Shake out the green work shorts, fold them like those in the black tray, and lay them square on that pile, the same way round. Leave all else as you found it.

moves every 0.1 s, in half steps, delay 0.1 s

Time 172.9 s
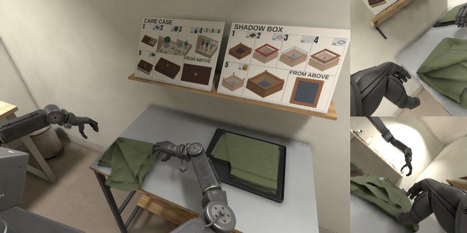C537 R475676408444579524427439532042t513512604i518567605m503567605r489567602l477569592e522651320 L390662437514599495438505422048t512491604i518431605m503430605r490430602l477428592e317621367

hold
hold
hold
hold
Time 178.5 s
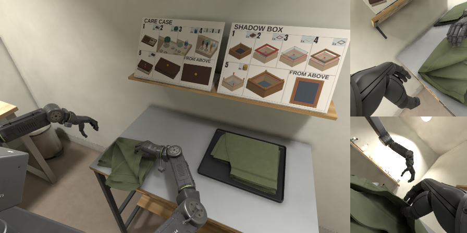C537 R450681417433568528437427526010t513527604i518550605m503549605r489549603l477550592e506663328 L390662437514599495438505422048t512491604i518431605m503430605r490430602l477428592e318621367

R504500497t499504500i500495500m500495500r500494500l500494500
Rt499504500i500495500m500495500r500494499l500494500
Rt500505500i500495500m500495500r500494499l500494500
R501498496t500505500i500495499m500495500r500495500
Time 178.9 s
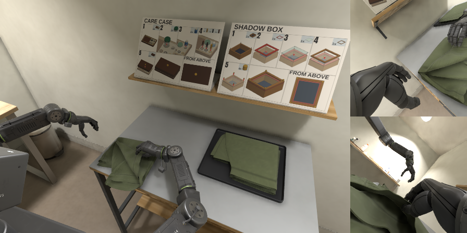C537 R450682416433568528437427526000t513531605i518544606m503543605r489541602l476543592e506663328 L390662437514599495438505422048t512491604i518431605m503430605r490430602l477428592e318621367

Rt500505500i500494499m500495500
Rt500507499
Rt500507499i500496499m500498499
Rt501512496i499495498m501496497
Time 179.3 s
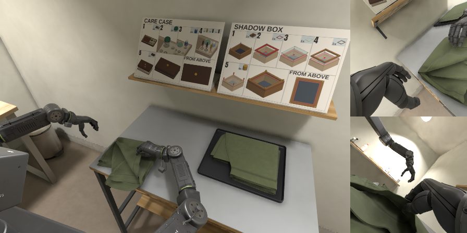C537 R450681416433568528437427526000t513532606i518543606m503541606r489538602l476540592e506663328 L390662437514599495438505422048t512491604i518431605m503430605r490430602l477428592e318621367

Rt501519493i498491496m501493496
R499492496503496494500t502523490i498488495m501492496
R495484493507492489500t502522491
R491478491510490483500
R489476491512488481500
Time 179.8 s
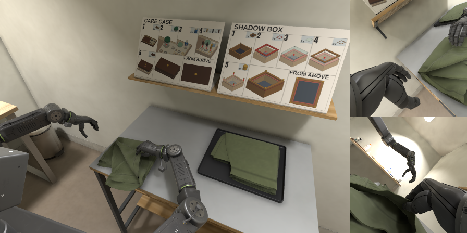C537 R449680416435571528432430522000t513533605i516543606m504540606r489538602l476540592e507661328 L390662437514599495438505422048t512491604i518431605m503430605r490430602l477428592e318621367

R489478491513488479500
R489478489513488477500
R487478488513486477500
R486476486513486475500
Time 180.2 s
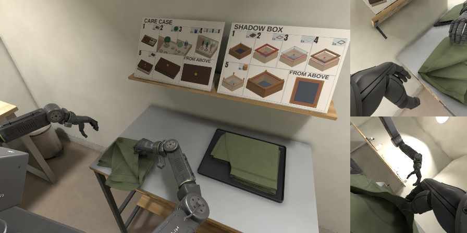C537 R448677415443577529423438512000t513533605i516543606m504540606r489538602l476540592e508657330 L390662437514599495438505422048t512491604i518431605m503430605r490430602l477428592e318621367

R482476486513484475500
R482476484513484473500
R478478481516484472500e506462513
R476478479516484470500e506460513
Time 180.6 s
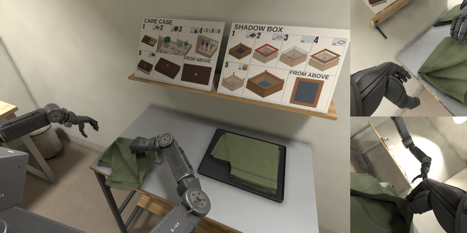C537 R445673412452582530414449500000t513533605i516543606m504540606r489538602l476540592e509652332 L390662437514599495438505422048t512491604i518431605m503430605r490430602l477428592e318621367

R473478476518482470500e504460513
R469480474518480468500e500460514
R467484474518480468500
R467488474518480466500
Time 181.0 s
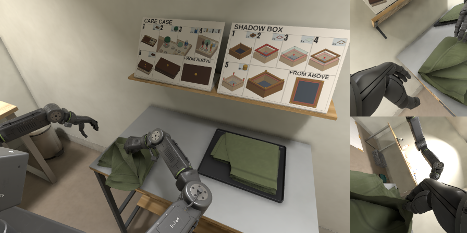C537 R440671409464587535407467486000t513533605i516543606m504540606r489538602l476540592e510645334 L390662437514599495438505422048t512491604i518431605m503430605r490430602l477428592e318621367

R465494471518480466500
R464496469521480464500
R462498469521478464500
R464496469521478464500
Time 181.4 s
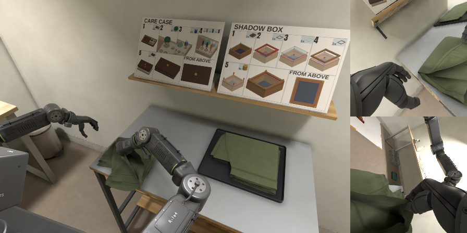C537 R434670405477588541405488473000t513534605i516543606m504540606r489538602l476540592e509639336 L390662437514599495438505422048t512491604i518431605m503430605r490430602l477428592e318621367

R464498469518478466500
R466500469518480466500
R465506471518480466500
R467510472518482466500e475466519
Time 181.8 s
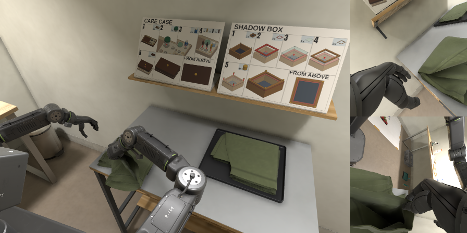C537 R429670401489587549408510461000t513534605i516543606m504540606r489538602l476540592e506634339 L390662437514599495438505422048t512491604i518431605m503430605r490430602l477428592e318621367

R469514474518482468500e473468519
R473516474518482470500e471470519
R477518477516482470500
R480518481516482472500
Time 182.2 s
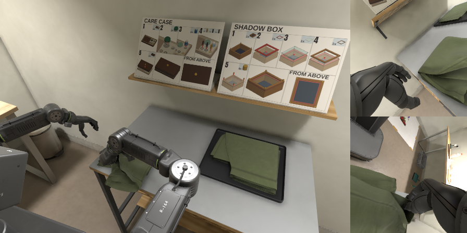C537 R424673397500582557417531454000t513534605i516543606m504540606r489538602l476540592e502629342 L390662438514599495438505422048t512491604i518431605m503430605r490430602l477428592e318620367

R480518481515484474500
R482518484515486476500
R484516484513486475500
R488518486513486477500
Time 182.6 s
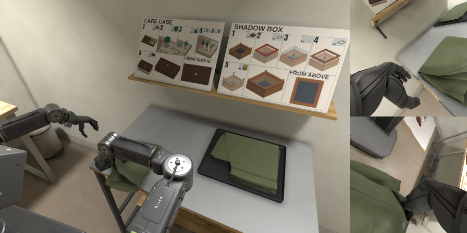C537 R421676395506577564427547451000t512534605i516543606m504540606r489538602l476540592e498626344 L390662437514599495438505422048t512491604i518431605m503430605r490430602l477428592e318620367

R488518486513488477500
R489518489513488479500
R491518489511488479500
R493518489510488481500
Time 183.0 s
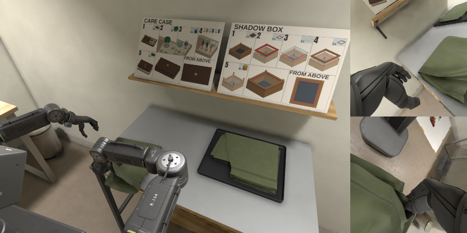C537 R419679394511571569437559449000t512534605i516543606m504540606r489538602l476540592e494624346 L390662437514599495438505422048t512491604i518431605m503430605r490430602l477428592e318620367

R495512491
hold
hold
hold
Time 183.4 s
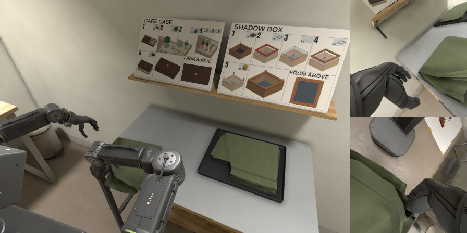C537 R419681393512568572442564449000t512534605i516543606m504540606r489538602l476540592e492624347 L390662437514599495438505422048t512491604i518431605m503430605r490430602l477428592e318620367

hold
R500500498
Rt502520492i500489495m500493496r500501500
R501502496t501511496i501495498m500499498r500504500l499504500
R499502494t500503498i501500499m500503498r500507500l500506500
R499504494t500494500i500507500m501511500r500510500l500511500
R497504494t500497499i500502499m500505499r500505500l500505500
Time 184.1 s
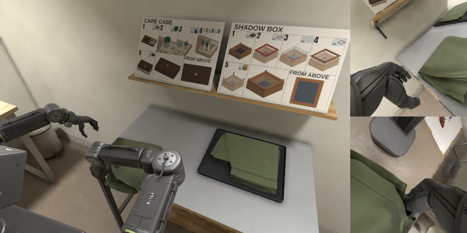C537 R418681393512568572442564449000t513534605i518545606m503543605r489543602l476544592e492624347 L390662437514599495438505422048t512491604i518431605m503430605r490430602l477428592e318620367

R497504496t500492500i500507499m500509500r500508500l501507500
R497504496t500496500i500503500m500503500r500504500
R499504496t500493500i500507500m500507500r500508500l501507500
R499504496t500495500l500506500
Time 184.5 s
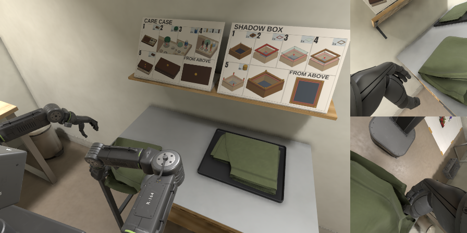C537 R418682393512568572442564449011t513528604i518551605m503551605r489551602l477552592e491625347 L390662437514599495438505422048t512491604i518431605m503430605r490430602l477428592e318620367

R501502496
hold
hold
hold
hold
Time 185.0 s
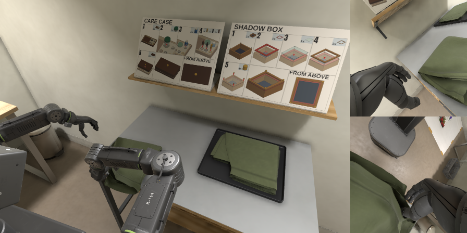C537 R418683392512568572442564449020t513523604i518555605m503556605r489556602l477558592e491625347 L390662437514599495438505422048t512491604i518431605m503430605r490430602l477428592e318620367

hold
hold
R502498496
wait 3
R499494490
R498490484t500499500i500501500
R495488475
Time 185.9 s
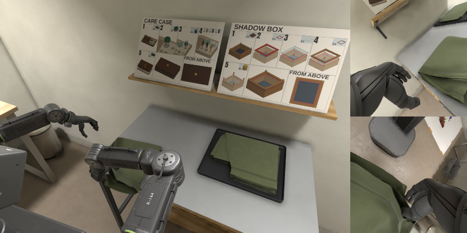C537 R418682391512568572442564449020t513523604i518555605m503556605r489556602l477558592e492625347 L390662437514599495438505422048t512491604i518431605m503430605r490430602l477428592e318620367

R495486473500500498500m500501500r500501500l500501500
R496484471
R496480471t500499500
R496478471
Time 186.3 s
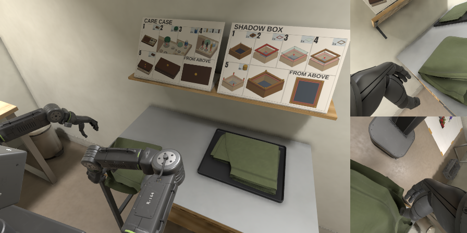C537 R417680387513568572443564449021t513523604i518556605m503556605r489557602l477558592e492623347 L390662437514599495438505422048t512491604i518431605m503430605r490430602l477428592e318620367

R496478471i500501500
R497478473
R497478475m500501500r500501500
R497478477
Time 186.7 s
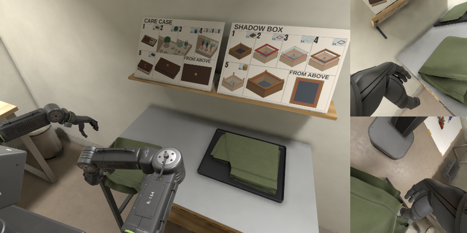C537 R416676383513568572443564449022t513522604i518557605m503557605r489557602l477559592e492621347 L390662437514599495438505422048t512491604i518431605m503430605r490430602l477428592e318620367

R498480482
R500486486
R501492492
R501496496
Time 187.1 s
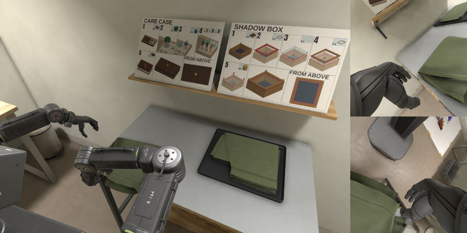C537 R415674381513568572443564449023t513522604i518557605m503557605r489558602l477559592e492620346 L390662437514599495438505422048t512491604i518431605m503430605r490430602l477428592e318620367

hold
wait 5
R510490501499508510500t500499500l500501500 L502498498
R518482504496514518500t500498500i500501500m500501500r500501500l500502500 L504498501
R525474507495520524500 L506498501500498502500
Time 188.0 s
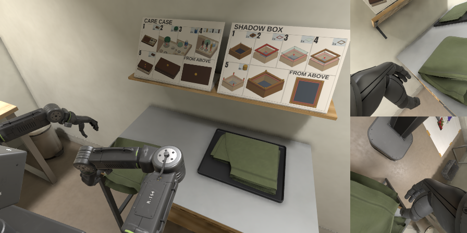C537 R416673381513569571440563450023t513522604i518557605m503557605r489558602l477559592e494620346 L390662438514599495438505422048t512491604i518431605m503430605r490430602l477428592e318620367

R527472508493522525500i500502500m500501500r500501500 Li500499500
R527472508493524525500i500501500 L506498501500496502500
R527474509493524525500t500499500i500501500m500501500r500501500l500501500
R529476510493524525500 L504498501
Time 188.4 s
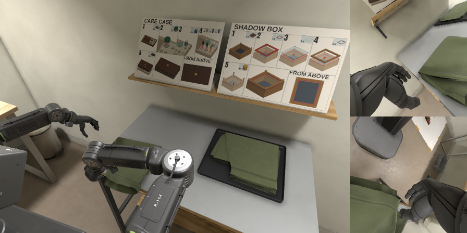C537 R420669382511573567426551456026t512520604i518559605m503558605r489559602l477560592e502622342 L391662438513599495439504421049t512491604i518430605m503430605r490430602l477428592e319620368

R529476512492524527500t500498500i500501500m500502500r500502500l500502500 L504498501500498500500
R531476512494524528500 L506498501500496502500
R529478512494524530500t500498500i500502500l500502500 L506498501m500499500
R530482514492526529500e540516473 L508498501498496502500
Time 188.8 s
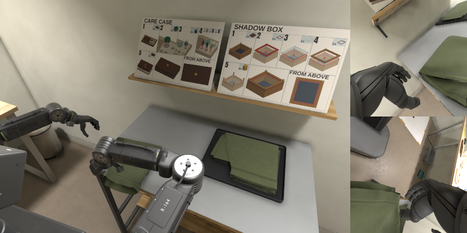C537 R425665384509578563414537466029t512519604i518560605m503560605r489561602l477562592e509624338 L391662439513599495440504420049t512491604i518430605m503430605r490430602l477428592e319620369

R530486514492526529500m500501500r500501500e538514473 L508498501
R530490516491530527500t500499500 L508498503498496502500
R530494518491532525500t500499500i500501500m500502500r500502500l500501500 L508498503
R532494520489534523500 L508498503500496502500
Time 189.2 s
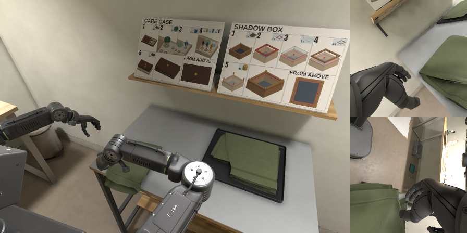C537 R429663387505582558405521479031t512518604i518561605m503561605r489562602l477563592e514626334 L392662439512599494442502419049t512491604i518430605m503430605r490430602l477428592e321619370

R534494520489536521500t500498500i500502500l500502500 L508498501500496502500t501501500r500499500
R536494521487536521500 L508498501500496502500
R535496523487538521500m500501500r500501500 L510498501498496502500
R537496525487538521500 L510498503498496502500
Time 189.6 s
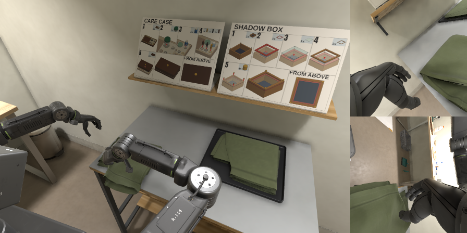C537 R435663391506586551400508498034t512516604i518563605m503563605r489563602l477565592e518629331 L393662440512599493443501418050t513491604i518430605m503430605r489429602l477428592e322619371

R539496527487540521500t501498500i500501500m500502500r500502500l500501500 L512498503498496502500
R539496527487540523500 L512498503500494502500
R539496527487540523500t500498500i500502500l500502500 L512498503l500499500
R539496529485540522500 L512498503500494502500
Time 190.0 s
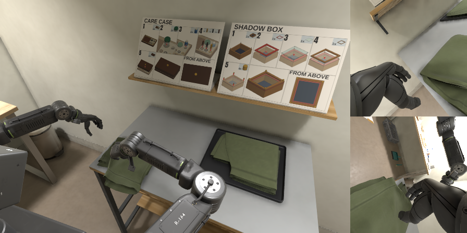C537 R441662395505590542402496520037t513514604i518564605m503565605r489565602l477566592e520631328 L395662441511599492446500416050t513492604i518430605m503430605r489429602l477428592e324619372

R535496529487540521500 L512498503
R526498521490528515500 L510498501
hold
hold
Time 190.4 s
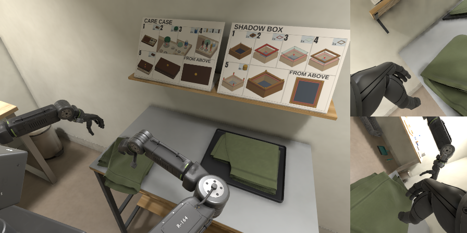C537 R446662399503594535409488540039t512514604i518565605m503565605r489565602l477567592e521632327 L397662442510599492447499415050t513492604i518430605m503430605r489429602l477427592e326618373

hold
hold
R511498507497514508500t500499500m500501500r500501500l500501500 L504498499498498500500
R524496519492528515500t500498500i500501500m500502500r500502500l500502500 L510498501498496502500t500501500i500499500m500499500
R532496530487538521500 L514498504
